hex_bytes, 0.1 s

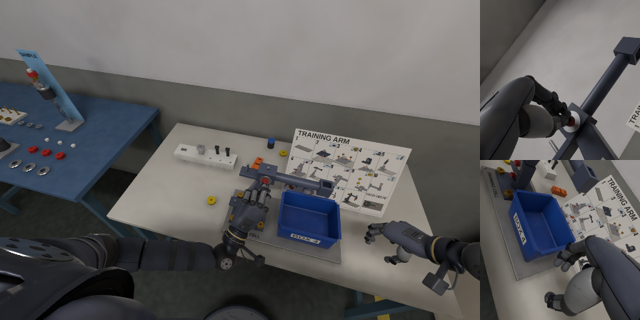R 390 587 189, 0 100 0, -43 0 90, 41, tips 15 18 124, 23 75 125, 6 75 126, -10 40 66, -21 39 60. L 69 512 340, 29 -1 96, -43 89 14, 0, tips 15 -46 124, 24 -52 126, 6 -52 125, -10 -41 59, -21 -40 53. Base. Head 19 48. Camera 790, 0 75 66, 100 0 0

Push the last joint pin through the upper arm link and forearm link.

8008008008008008009248008008008008008008008008008008008008008008008057FF798800800800FE77FD83180C8097E18048047EC80B800800800800800800800800800800800
